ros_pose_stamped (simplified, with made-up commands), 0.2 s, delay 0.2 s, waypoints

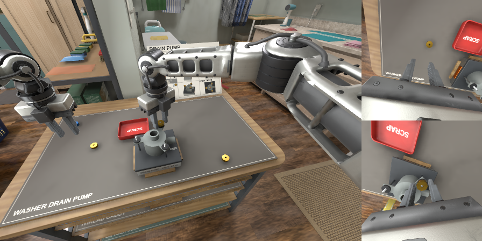R 499 -8 126, 0 1 -100, 59 -81 -1, 33. L 489 286 143, 0 0 -100, 8 -100 0, 33. Base. Camera 122 -15 467, 73 -13 -67, -18 -98 0
right_pose: {position: {x: 0.4994, y: -0.0078, z: 0.1265}, orientation: {x: -0.951, y: -0.309, z: -0.001, w: 0.003}}
right_gripper: {position: 0.0330}
left_pose: {position: {x: 0.4889, y: 0.2860, z: 0.1428}, orientation: {x: 0.999, y: 0.038, z: 0.002, w: 0.001}}
left_gripper: {position: 0.0331}
base: {forward: 0.0000, left: 0.0000, turn_left: 0.000}

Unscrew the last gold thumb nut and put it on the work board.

right_pose: {position: {x: 0.4998, y: -0.0080, z: 0.1256}, orientation: {x: -0.994, y: 0.111, z: 0.001, w: 0.000}}
left_pose: {position: {x: 0.4892, y: 0.2862, z: 0.1427}, orientation: {x: 0.999, y: 0.038, z: 0.000, w: 0.000}}
base: {forward: -0.0005, left: -0.0001, turn_left: 0.000}
